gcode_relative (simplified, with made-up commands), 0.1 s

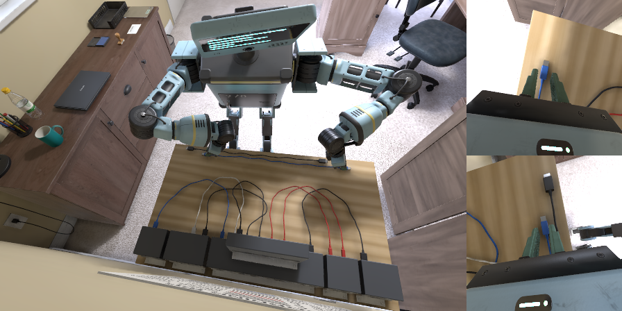R 323 -180 40, -3 -51 -86, -100 6 0, 20. L 364 434 38, 3 51 -86, 100 -7 -1, 26. Base. Camera 849 62 932, -49 -12 -86, -9 99 -8

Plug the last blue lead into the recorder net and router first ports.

T1 G91 G1 X0.0 Y-1.5 Z-4.8
T2 G91 G1 X0.3 Y1.7 Z-5.3
